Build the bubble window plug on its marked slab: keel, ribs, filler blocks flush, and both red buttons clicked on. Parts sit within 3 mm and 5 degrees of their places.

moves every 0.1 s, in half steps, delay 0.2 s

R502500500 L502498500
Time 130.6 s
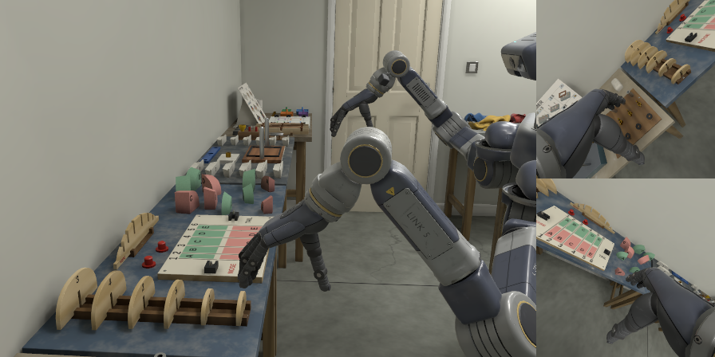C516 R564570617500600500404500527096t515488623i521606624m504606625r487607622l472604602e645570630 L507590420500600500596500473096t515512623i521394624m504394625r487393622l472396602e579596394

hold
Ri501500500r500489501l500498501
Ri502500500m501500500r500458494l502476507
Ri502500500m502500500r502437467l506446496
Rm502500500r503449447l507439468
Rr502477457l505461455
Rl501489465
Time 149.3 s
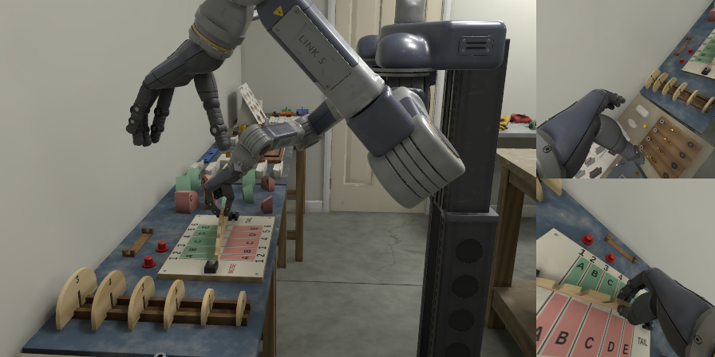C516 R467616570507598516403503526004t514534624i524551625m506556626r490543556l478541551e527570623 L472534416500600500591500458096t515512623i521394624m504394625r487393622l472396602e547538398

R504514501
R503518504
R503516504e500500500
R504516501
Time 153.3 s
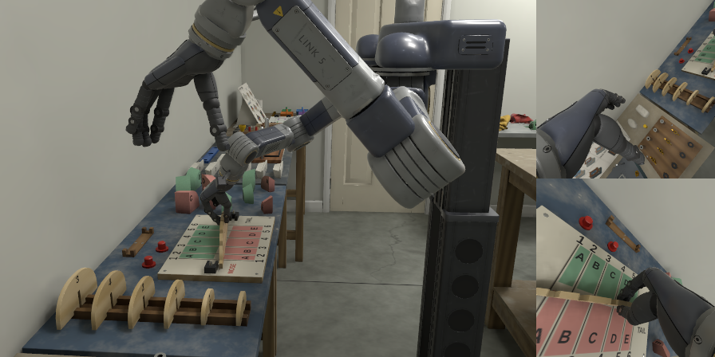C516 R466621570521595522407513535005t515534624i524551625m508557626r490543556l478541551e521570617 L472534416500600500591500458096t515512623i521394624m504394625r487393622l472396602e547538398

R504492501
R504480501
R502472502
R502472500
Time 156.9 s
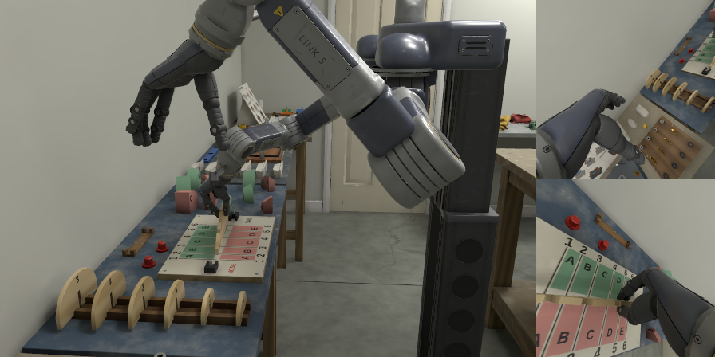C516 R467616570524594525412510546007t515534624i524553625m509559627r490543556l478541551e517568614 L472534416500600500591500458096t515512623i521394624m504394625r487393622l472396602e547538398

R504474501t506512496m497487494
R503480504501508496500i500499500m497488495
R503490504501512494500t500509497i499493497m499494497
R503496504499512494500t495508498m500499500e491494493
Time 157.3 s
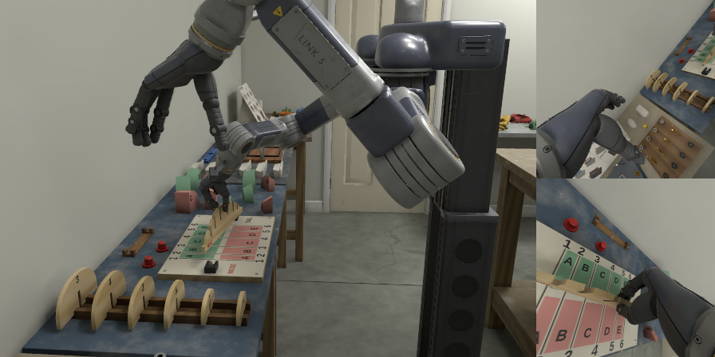C516 R467611570525594525412511547003t522536624i524557627m506552624r490543556l478541551e515567613 L472534416500600500591500458096t515512623i521394624m504394625r487393622l472396602e547538398

R503498506499510496500t495508498
Ri498494498
R503498504500502500500t496510497
Ri499496499
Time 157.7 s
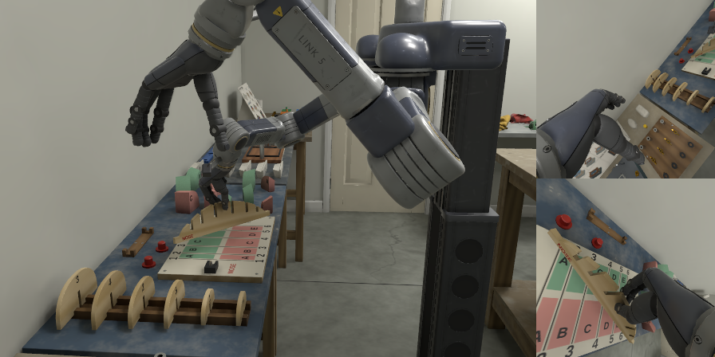C516 R467611570530593523417514554004t519534625i524555626m506553625r490543556l478541551e514566612 L472534416500600500591500458096t515512623i521394624m504394625r487393622l472396602e547538398

Rt497509497
hold
hold
R502500502500494502500
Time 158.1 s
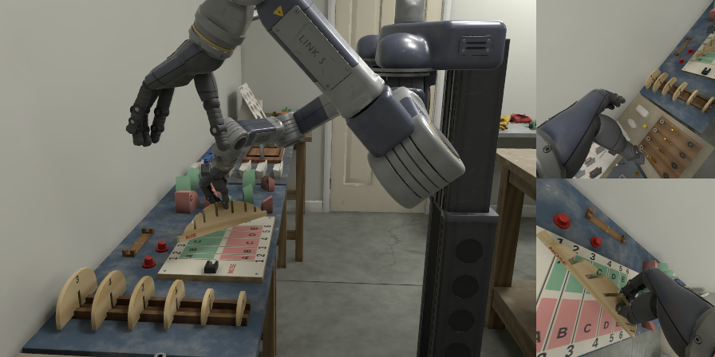C516 R467610571530593523417514554005t518535624i524555626m506554625r490543556l478541551e514567612 L472534416500600500591500458096t515512623i521394624m504394625r487393622l472396602e547538398

R502500500500486502500
R504500499503474504500
R504500499503464506500
R504502499503458508500e515488532
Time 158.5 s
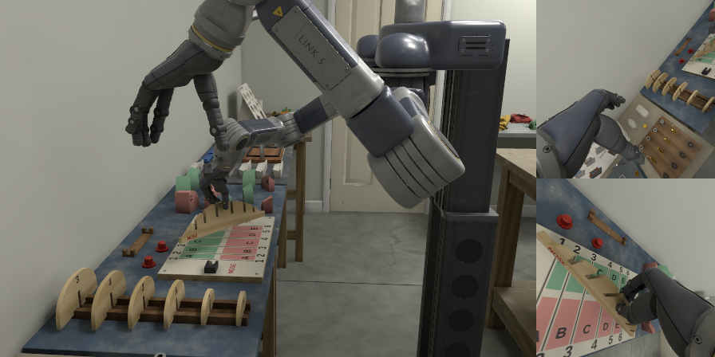C516 R467611570527593525413513548005t518535624i524555626m506554625r490543556l478541551e515566614 L472534416500600500591500458096t515512623i521394624m504394625r487393622l472396602e547538398

R504502499504456510500t497509497
R504502499503458508500
R506502499501460506500
R504500501501470506500
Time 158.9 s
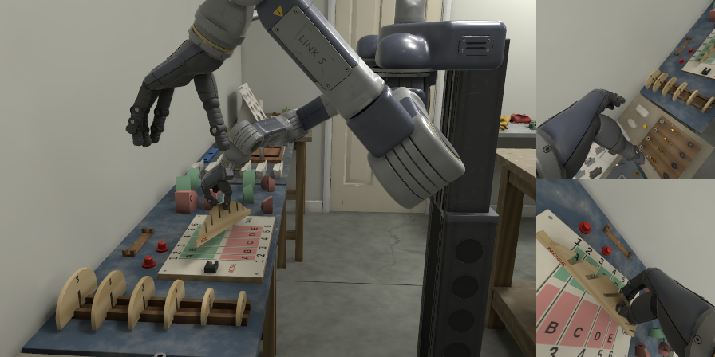C516 R467612570511593535401506515005t517535624i524555626m506554625r490543556l478541551e519564621 L472534416500600500591500458096t515512623i521394624m504394625r487393622l472396602e547538398

R504500501501482504500
hold
R502498502498498500500
hold
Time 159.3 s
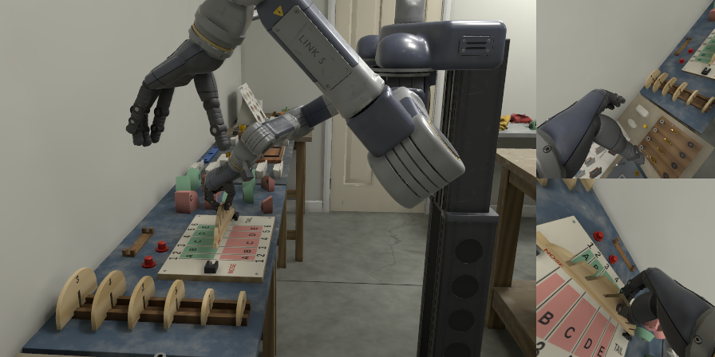C516 R467612570503593537400503499005t517535624i524555626m506554625r490543556l478541551e522563625 L472534416500600500591500458096t515512623i521394624m504394625r487393622l472396602e547538398

Rt497509497
hold
hold
R502498502500500502500
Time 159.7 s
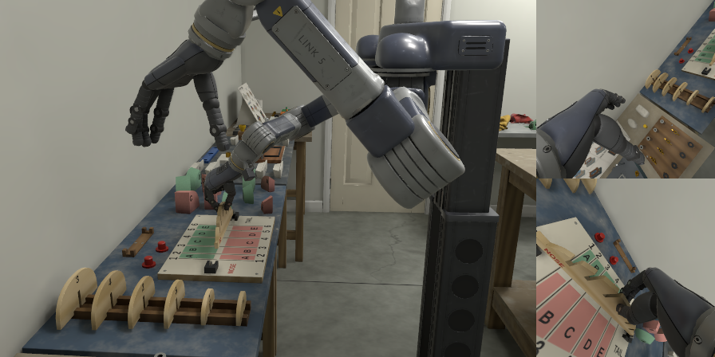C516 R467612570502593536400503499005t516535624i524555626m506554625r490543556l478541551e523563625 L472534416500600500591500458096t515512623i521394624m504394625r487393622l472396602e547538398

R502498502501502504500
R503498504501504506500e498496498
R505498503501506508500
R505498503501506508500
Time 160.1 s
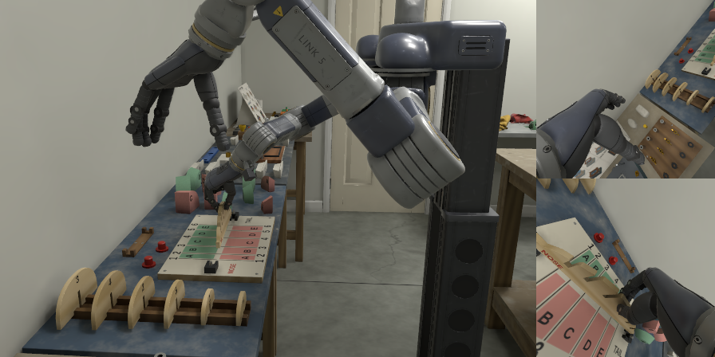C516 R467612570501593537400501500005t516535624i524554626m506555626r490543556l478541551e523563625 L472534416500600500591500458096t515512623i521394624m504394625r487393622l472396602e547537398

R504500501499506506500
R502500502499504504500
R502500502501502504500
R502504502
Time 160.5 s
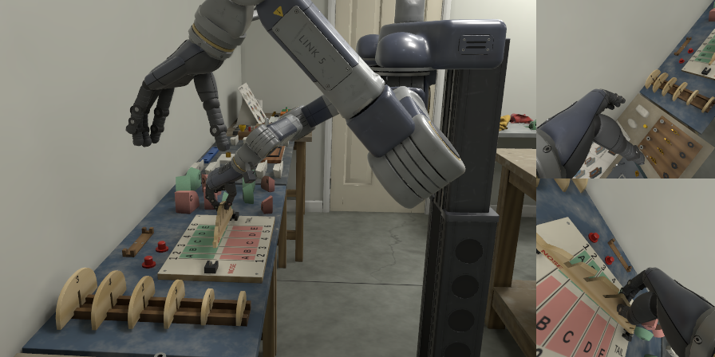C516 R467612571498593537400496504005t516535624i524554626m506555626r490543556l478541551e523564625 L472534416500600500591500458096t515512623i521394624m504394625r487393622l472396602e547538398

R502508502
R502512502
R503516504
R503514504
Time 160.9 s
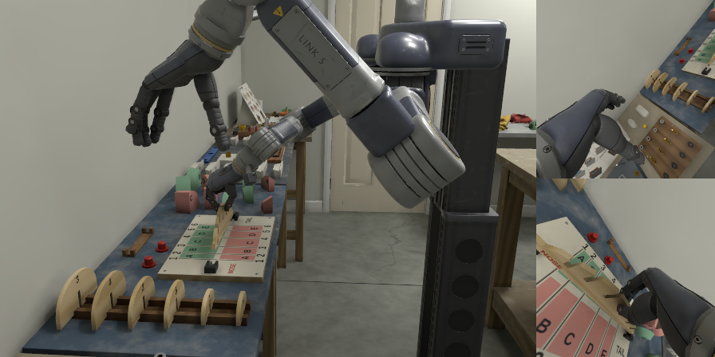C516 R467614571497593537400495504005t515535624i524554626m506555626r490543556l478541551e523565624 L472534416500600500591500458096t515512623i521394624m504394625r487393622l472396602e547537398

R502508502
hold
R502500502
hold
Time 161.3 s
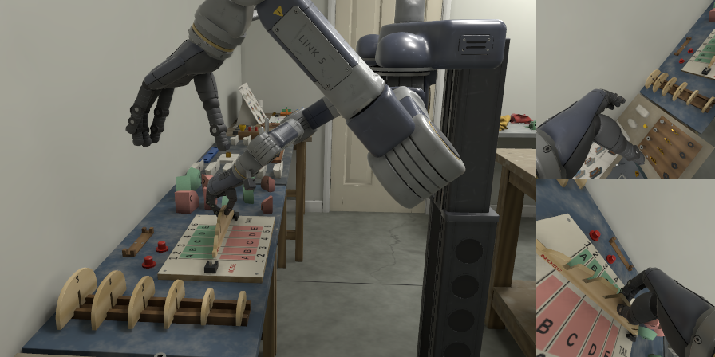C516 R467616571497593538400495505005t515535624i524554626m506555626r490543556l478541551e524566624 L472534416500600500591500458096t515512623i521394624m504394625r487393622l472396602e547537398

hold
R502498498500504502500
R503496493501506504500
R503500495499506504500
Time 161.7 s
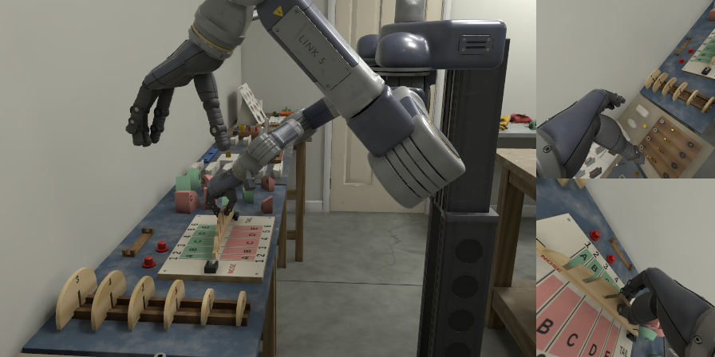C516 R467616571497593538400495505005t515535624i524554626m506555626r490543556l478541551e524566624 L472534416500600500591500458096t515512623i521394624m504394625r487393622l472396602e547537398

R502506500
R502510502500502500500t500508498i499495498
R502512502
R502508502
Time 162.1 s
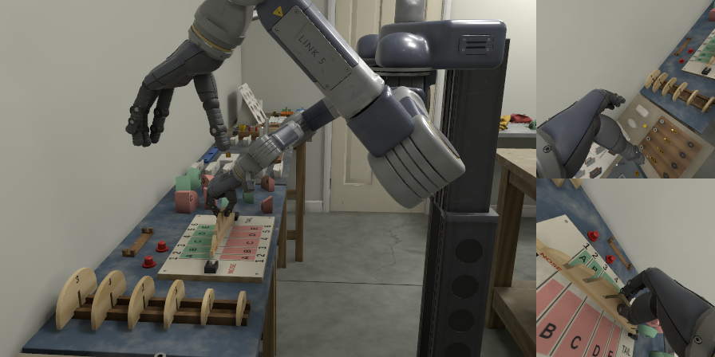C516 R467617570496593537401493508005t515535624i524554626m506555626r490543556l478541551e523567622 L472534416500600500591500458096t515512623i521394624m504394625r487393622l472396602e547537398

hold
hold
R503502504
R503504506500502500500
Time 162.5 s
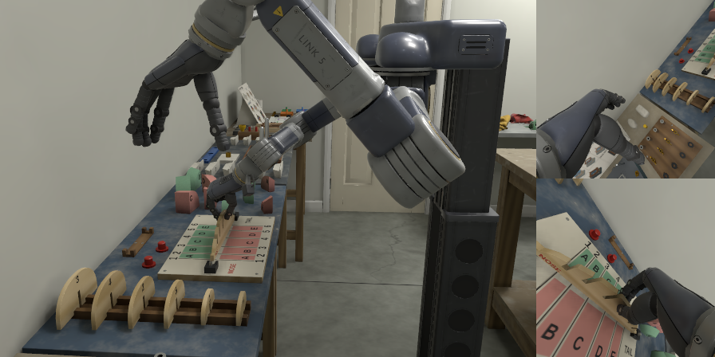C516 R467618570497593538401493509005t515534624i524554626m506555626r490543556l478541551e524568622 L472534416500600500591500458096t515512623i521394624m504394625r487393622l472396602e547537398

R503508504e496498501
R502512500
R500512500
R502510500
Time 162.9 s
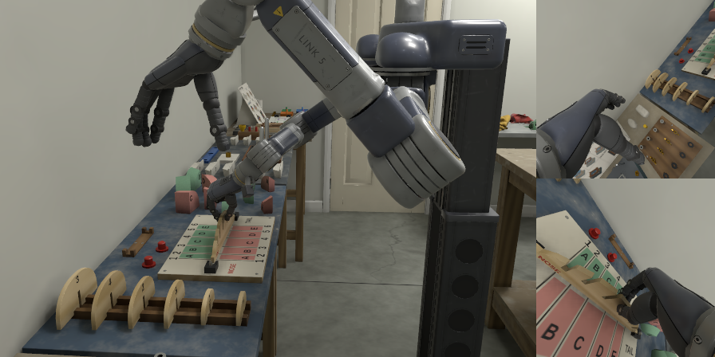C516 R467620570497593538401493510005t515534624i524554626m506554626r490543556l478541551e523568622 L472534416500600500591500458096t515512623i521394624m504394625r487393622l472396602e547538398

R502504500
hold
hold
hold
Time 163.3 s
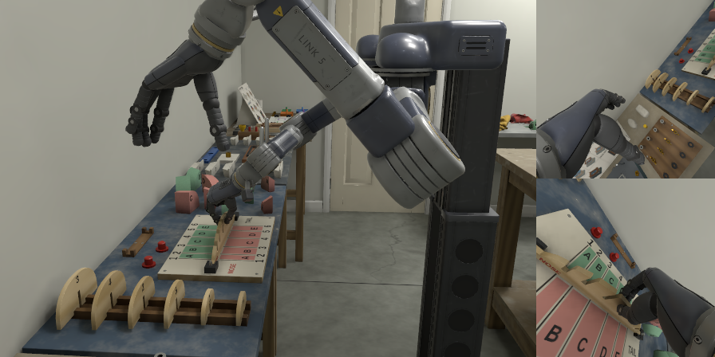C516 R467621570497592538401493510005t515534624i524554626m506554625r490543556l478541551e523568621 L472534416500600500591500458096t515512623i521394624m504394625r487393622l472396602e547538398

Rt501507498i499497499m500497499
Rt500502500i500499500m500499500
Rt500499500i500501500m500501500
Rt500498500i500502500m500502500
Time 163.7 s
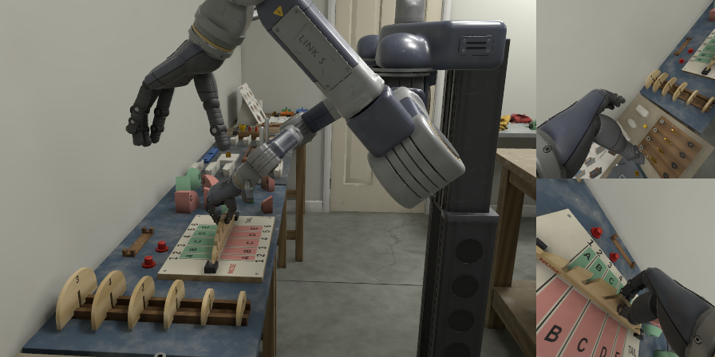C516 R467621570497593538401493510005t515534625i524554626m506555626r490543556l478541551e523568621 L472534416500600500591500458096t515512623i521394624m504394625r487393622l472396602e547538398

Rt500497500i500503500m500503500
R502498502t500496500i500505500m500504500
R502490502t500492500i500512500m500511500r500498504l500499501
R502480500t500496500l501498505
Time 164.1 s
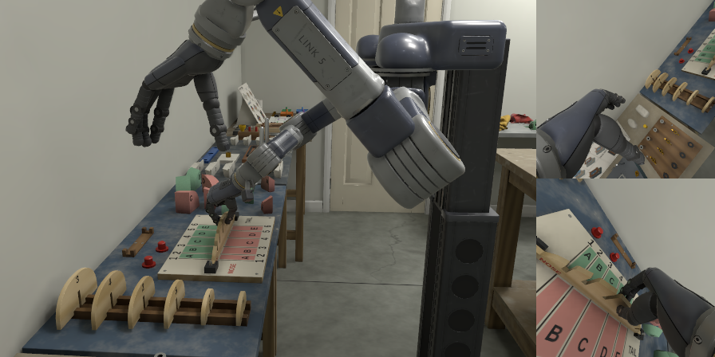C516 R467622570497593538401493510011t515531625i524556626m506557626r490543556l478541551e523569621 L472534416500600500591500458096t515512623i521394624m504394625r487393622l472396602e547538398

R504466489498500500500r500498507l500499504
R510456474496500501500i499502500r500500504l500499503
R515454443492500499500r500500504l500500502e468496467
R523462413488498498500r500500502e459504444
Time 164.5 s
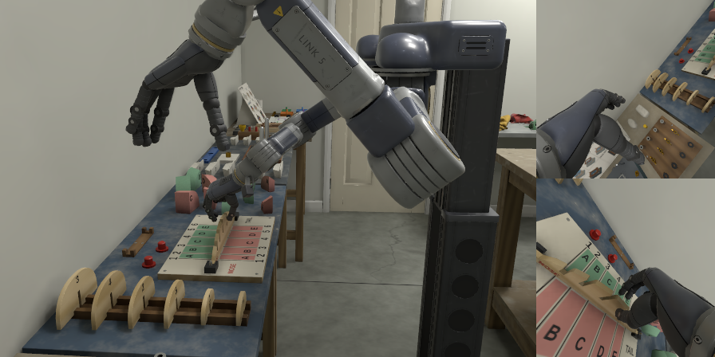C516 R467616568497593537401493510026t515526625i524567626m506567626r490541562l478540555e521568620 L472534416500600500591500458096t515512623i521394624m504394625r487393622l472396602e547538398

R526482395486498498500r500500502l501500502e460516427
R529506386486500498500r500500502e466524416
R528520384484500499500l500500502e474524413
R529524386484498499500r500499501l500500502e480522414
